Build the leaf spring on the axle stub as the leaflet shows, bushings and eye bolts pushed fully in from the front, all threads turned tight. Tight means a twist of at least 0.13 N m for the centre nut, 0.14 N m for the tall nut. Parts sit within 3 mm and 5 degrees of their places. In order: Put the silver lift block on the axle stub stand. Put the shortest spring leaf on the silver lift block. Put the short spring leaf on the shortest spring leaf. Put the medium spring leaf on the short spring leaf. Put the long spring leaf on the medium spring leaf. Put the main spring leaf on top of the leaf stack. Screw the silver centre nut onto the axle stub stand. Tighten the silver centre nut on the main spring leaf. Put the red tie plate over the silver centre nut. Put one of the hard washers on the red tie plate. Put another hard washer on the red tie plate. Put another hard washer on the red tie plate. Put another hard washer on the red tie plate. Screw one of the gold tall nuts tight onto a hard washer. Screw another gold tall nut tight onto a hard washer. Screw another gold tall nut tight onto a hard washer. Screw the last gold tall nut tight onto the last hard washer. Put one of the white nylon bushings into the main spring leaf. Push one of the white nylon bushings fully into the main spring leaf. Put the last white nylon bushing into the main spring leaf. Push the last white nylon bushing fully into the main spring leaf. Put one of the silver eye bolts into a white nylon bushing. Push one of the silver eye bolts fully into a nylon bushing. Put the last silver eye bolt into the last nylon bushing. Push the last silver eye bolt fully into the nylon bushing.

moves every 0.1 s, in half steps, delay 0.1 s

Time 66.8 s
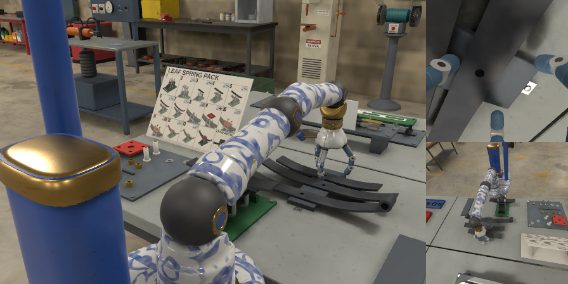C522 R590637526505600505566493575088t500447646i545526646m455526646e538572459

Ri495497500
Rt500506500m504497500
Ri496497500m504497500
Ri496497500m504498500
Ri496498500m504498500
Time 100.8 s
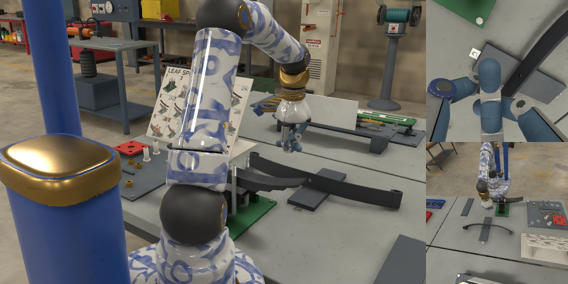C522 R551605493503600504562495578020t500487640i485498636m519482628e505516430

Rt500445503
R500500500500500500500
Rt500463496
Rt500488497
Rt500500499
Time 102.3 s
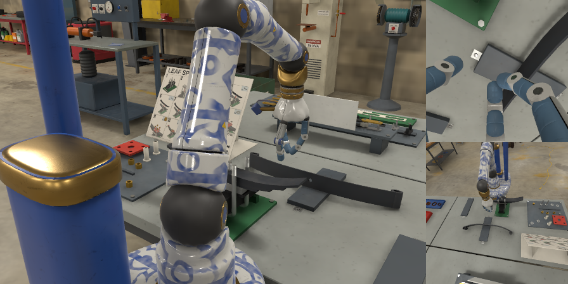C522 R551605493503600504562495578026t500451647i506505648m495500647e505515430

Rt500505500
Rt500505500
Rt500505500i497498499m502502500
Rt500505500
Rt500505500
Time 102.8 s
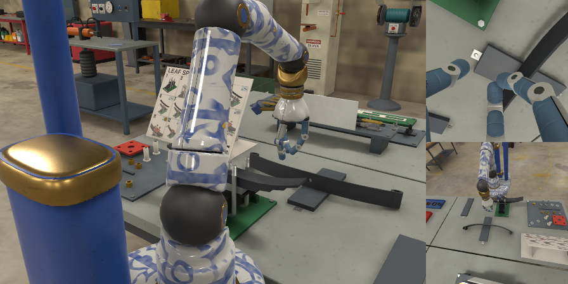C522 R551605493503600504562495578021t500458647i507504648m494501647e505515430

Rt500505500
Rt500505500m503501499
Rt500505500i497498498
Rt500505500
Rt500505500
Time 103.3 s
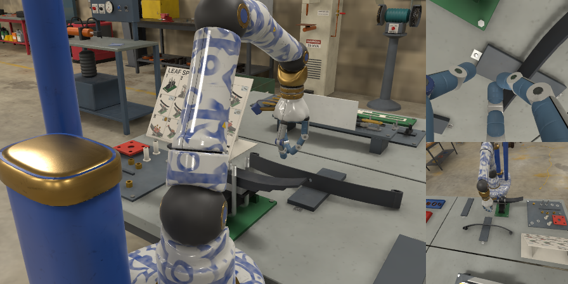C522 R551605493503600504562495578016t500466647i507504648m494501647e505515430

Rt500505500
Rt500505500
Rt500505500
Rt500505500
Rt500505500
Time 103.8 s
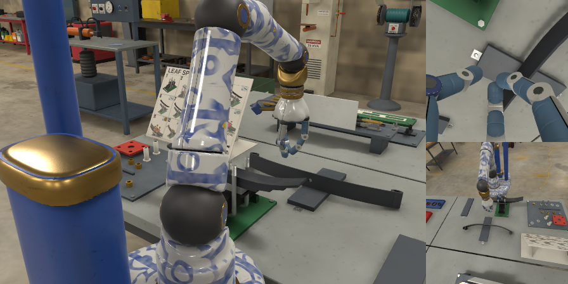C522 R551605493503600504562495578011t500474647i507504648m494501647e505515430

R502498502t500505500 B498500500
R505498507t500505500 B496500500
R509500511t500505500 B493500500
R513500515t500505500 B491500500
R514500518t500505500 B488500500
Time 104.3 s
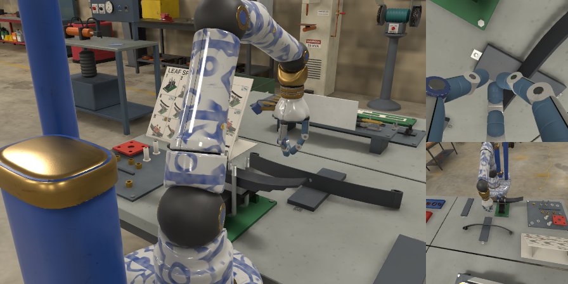C522 R551605493503600504562495578005t500482647i507504648m494501647e504516430

R514500520t500505500 B487500500
R516500522t500505500 B485500500
R520500524t500505500 B485500500
R520500524t500505500 B484500500
R520500524t500506500 B485500500
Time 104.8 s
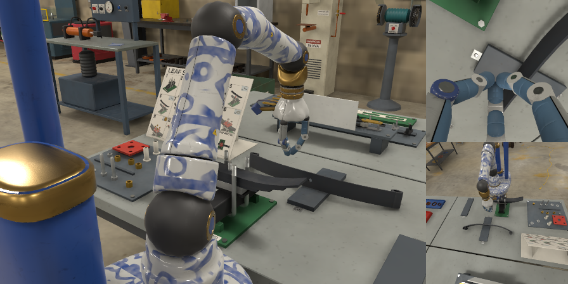C522 R551605493503600503562495578001t500489647i507504648m494501647e503520429

R518500524t500506499 B485500500
R516500520t500503498i494497497m505498497 B486500500
R514500518t500504497i492495496m507496496 B488500500
R513500515 B490500500
R511500513t500505498 B492500500
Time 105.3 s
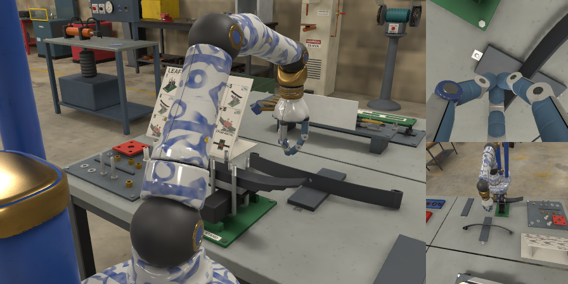C522 R551605493503600504562495578000t500491647i506503648m494503647e502524428

R507500509 B495500500
B498500500
Ri493496496
hold
Rt500504498i494496496m506497497
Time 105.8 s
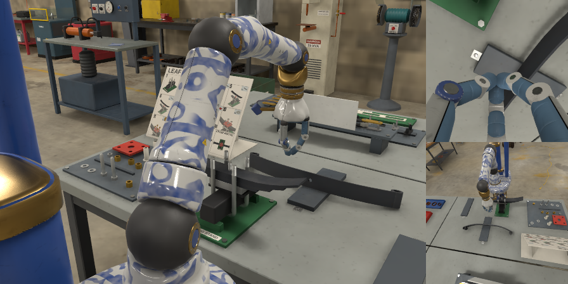C522 R551605493503600504562495578000t500491647i506503648m494502647e502526428

hold
hold
R519514512t500503498i495497497m505497497
R542530526498498502500t500494500i504502499m496503499
R560546540496496504500t500482500i517510500m483510500
R568552545496496504500t500476500i524514500m476514500
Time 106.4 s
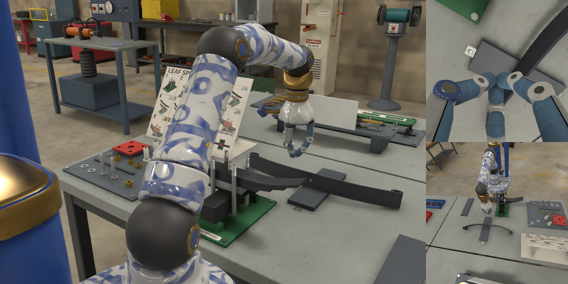C522 R557609497502600502561497579003t500488647i508504647m492503647e505530432

R562550543498498504500i520512500
R553544536498498502500
R537536528
R522530522
R511518513i500500499m500501500
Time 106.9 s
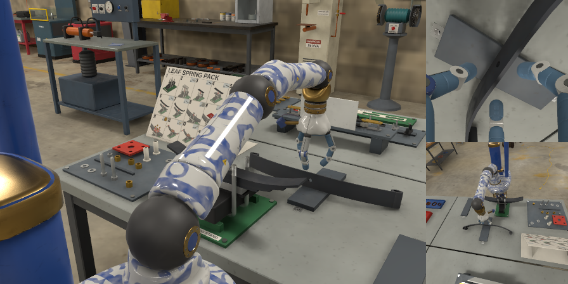C522 R570620506500600499560501580052t500466647i530517647m470516647e520555442

hold
hold
hold
hold
hold
R500500502
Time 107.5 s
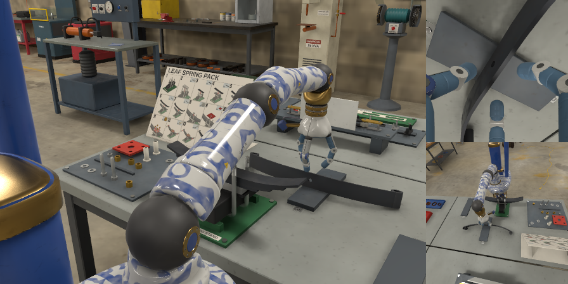C522 R571622508500600500560500580052t500466647i530517646m470517647e522560443

R502500502
hold
hold
hold
R504518498498500502500t500506500i496498501m505497500
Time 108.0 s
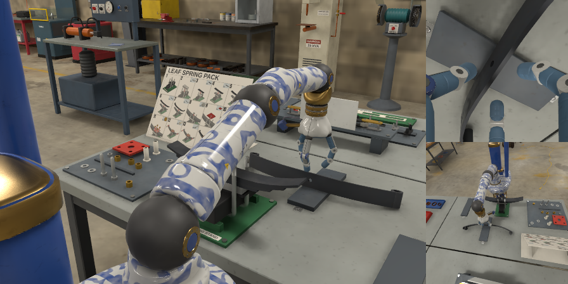C522 R571622508500600500560500580052t500466647i530517646m470517647e522561443

R508536499496502504500
R508538499i496498500m505497499
R504528500t500504499i496498499m505497498
R500520500t500501500i498499500m501499500
R500520500
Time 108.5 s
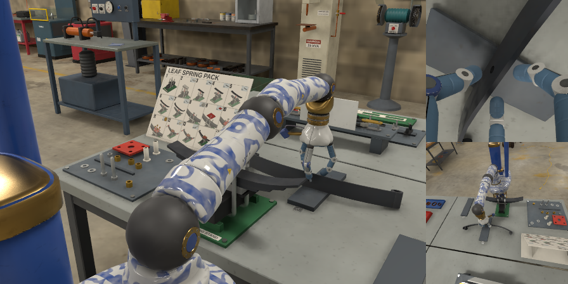C522 R573629508499600498561502579039t500473646i525514646m476513646e525567444

R500512500t500499500
hold
R500500500
Rt500503500i497498500m503499500
Rt500505500i495497500m505497500
Rm505497500
Rt500505500i495497500m505497500
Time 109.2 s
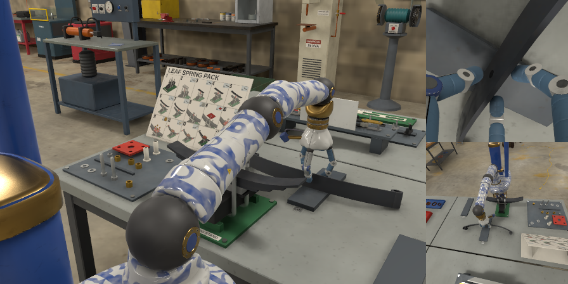C522 R573631508499600498561502579035t500475647i522513647m477513647e525567444

Rt500505500i495497500m505497500
Rt500505500i495497500m505497500
Rt500505500i495497500m505497500
Rt500505500i495497499m506497499
Rt500505500i495497499m506497499
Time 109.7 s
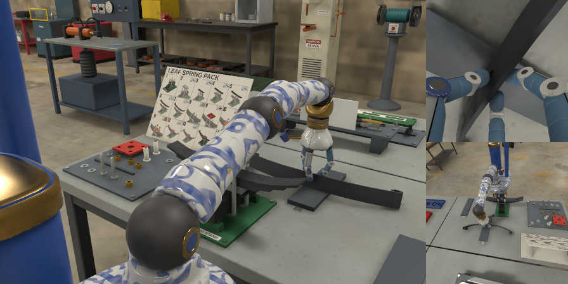C522 R573631508499600498561502579019t500482647i515509647m485509647e525567444

Rt500505500i495497500m505497500
Rt500500499i496498500m504498500
Rt500499500i495497500m505497500
Ri495497499m505496499
Ri495496499m505496499
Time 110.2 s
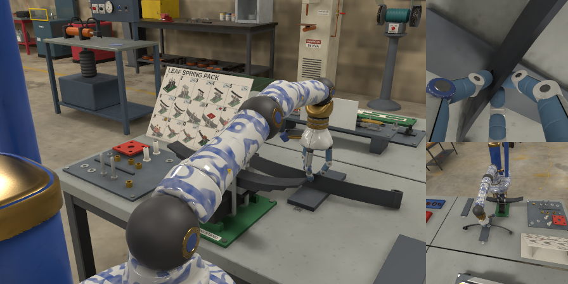C522 R573631508499600498561502579009t500485647i510506647m491506647e525567444

Rt500509496i490493493m511493493
Rt500525484i471482474m529482473
Rt500537470i460476450m541476449
Rt500539466i458475443m542475442
Ri459475444m541475443
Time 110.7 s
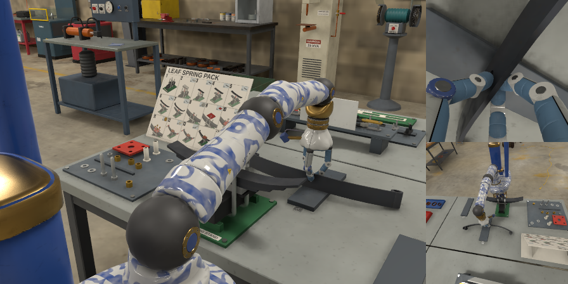C522 R573632508499600498561503579001t500488645i505504645m495504646e525567444

R500496500500500500500t500537469i459475445m541475444
hold
hold
R500494498504500498500
R498494496507500495500
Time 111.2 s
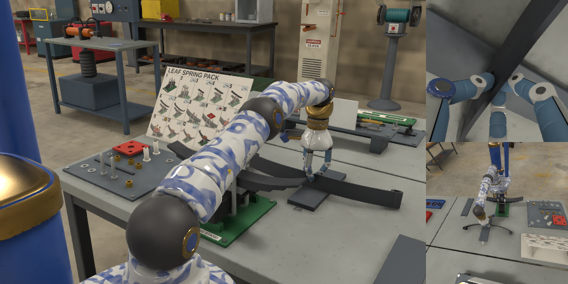C522 R573632508498600498561503579000t500489644i505504645m496504645e525568444

R497494492509500493500
R493494489509500493500
R493494487511500493500
R491492487511500491500
R491492485513500489500
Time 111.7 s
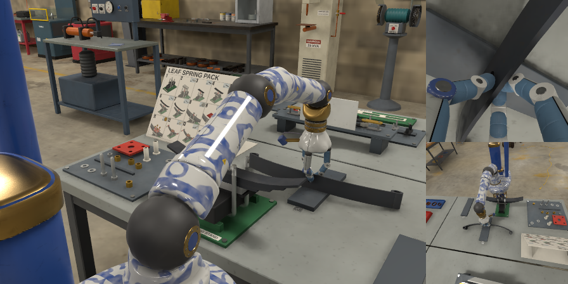C522 R572632506504600505561494579000t500490644i505505645m496505646e519553442

R492492483513500489500
R490492483513500489500
R489492485513500489500
R489494485515500489500
R490494483515500489500m541473443
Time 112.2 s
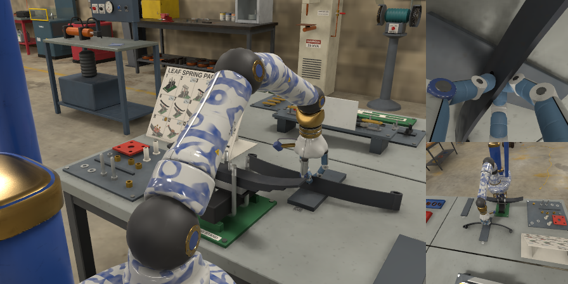C522 R570632503513598516560479578000t500490643i505506645m496506646e512540437

R490496483515500487500
R490498483515500487500
R490498483515500489500t500535471
R490500483513500489500
R490502483513500489500
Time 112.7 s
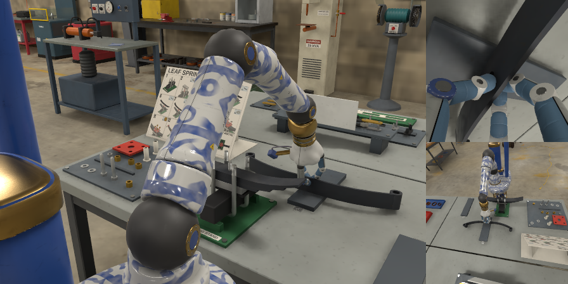C522 R567632500522593529557463574000t500490643i505506645m496506646e508531431

R489504485513500489500
R491506485513500491500
R491508487511500493500
R491510487509500493500
R491510487509500493500
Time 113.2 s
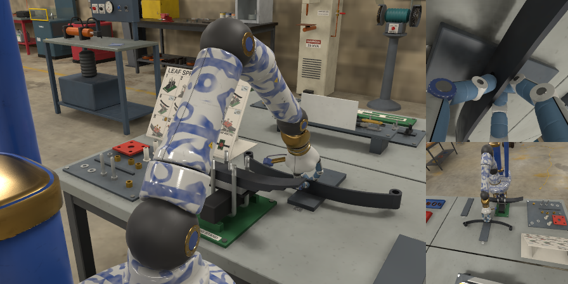C522 R566632497530586540553450568000t500491643i505507645m496506646e507526426

R493512487509500495500
R493512489506500497500
R495510491502500498500t500533472
hold
hold
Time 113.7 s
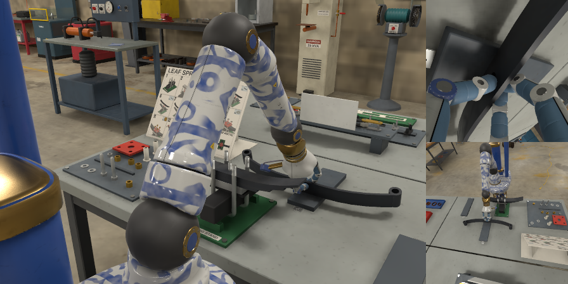C522 R564632496535581546550442564000t500492643i504507646m496507646e508524422

R497512494
R497514494
R495516493
R495518493
R495518491
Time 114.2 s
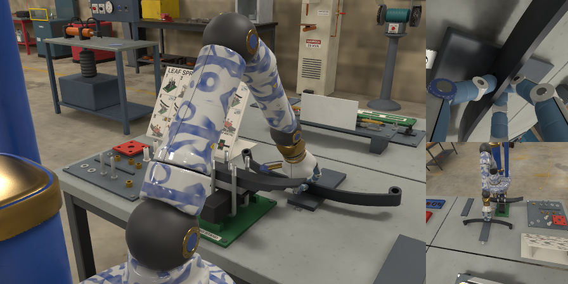C522 R564633495536581546550442564000t500492642i504507645m496507646e508524422

R493516491
R493516491
R493514491t500534471
R493514491
R493512491
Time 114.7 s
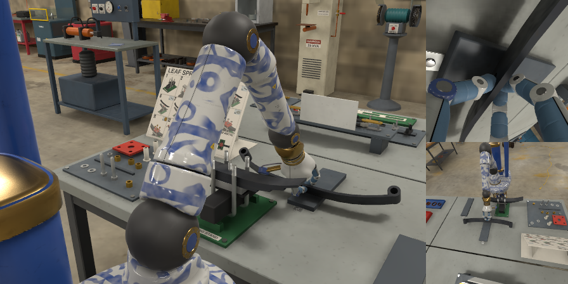C522 R563633494536581547549441564000t500491643i504506645m496506646e508524421

hold
hold
hold
hold
R496514496
R497516494
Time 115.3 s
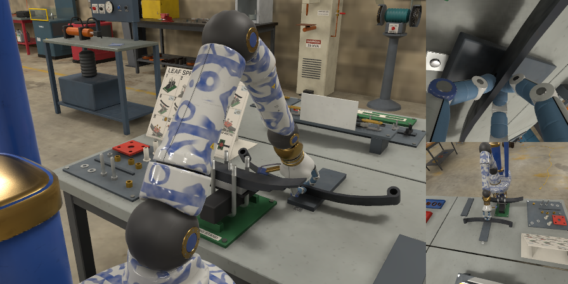C522 R563633493536581546550441564000t500491643i504506645m496506646e508523421

R495516491
R495518491
R495518491
R495518491
R495518491
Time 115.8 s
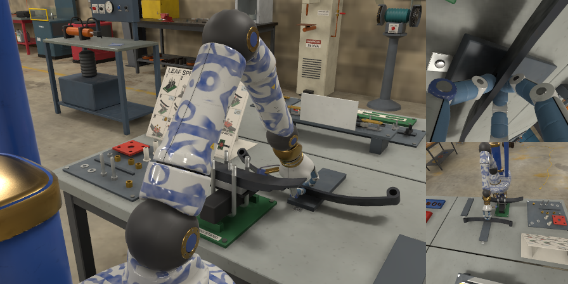C522 R562634492536581547549441564000t500491643i504506645m496507646e508523420

R495518491
hold
hold
hold
hold
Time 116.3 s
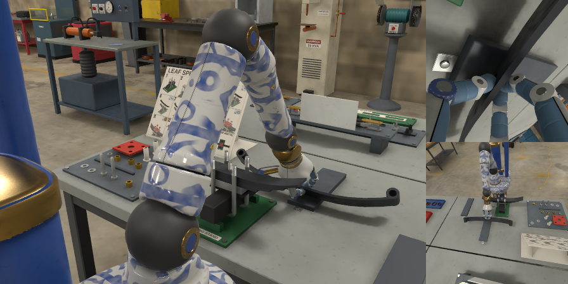C522 R561634491536580547549441564000t500491643i504506645m496507646e508522420

R498516498t500532475i462475452m538474451
R498512498t500517489i477483478m523483477
R500510498t500497500i503498497m497498496
R500506498t500489503i514504502m486504501
R500504498t500488503
R500500500t500490502i512505503
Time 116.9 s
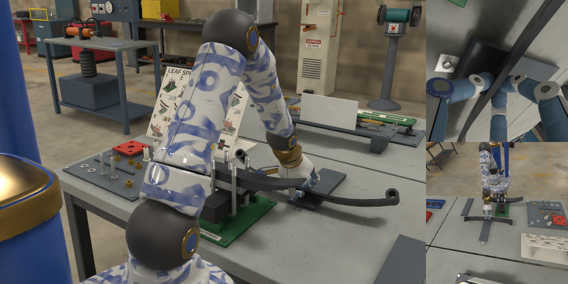C522 R561634491535582546550442565007t500485645i508506644m492506644e508522420

R500498498t500497501i505503501
Ri501501500
R498498496496500502500t500504499
R496498496493500505500t500505498
R494498497493500505500t500506498
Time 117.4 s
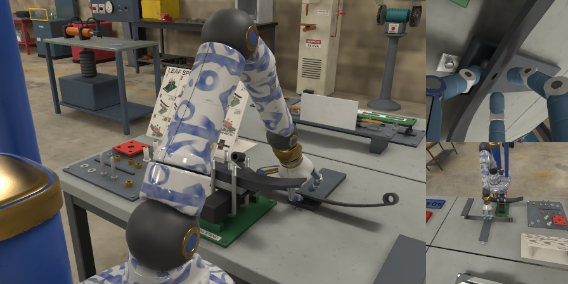C522 R561634490535583545550444565029t500475648i518511647m482510646e507522420

R496498496493500505500t500506498
R496498496491500505500t500506498
R498498496491500507500t500506498
R496500496491500507500t500506498
R496498496491500505500t500506497
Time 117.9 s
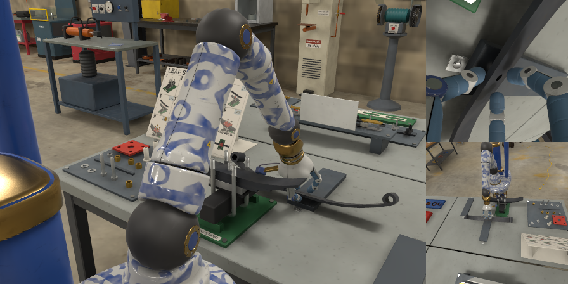C522 R560634489530587539553451569027t500477647i518511647m482510646e505522421

R496498496491500505500
R498496496491500507500t500506498
R498500496491500509500t500499501
R496500496491500507500t500497502
R496500496489500507500t500496501
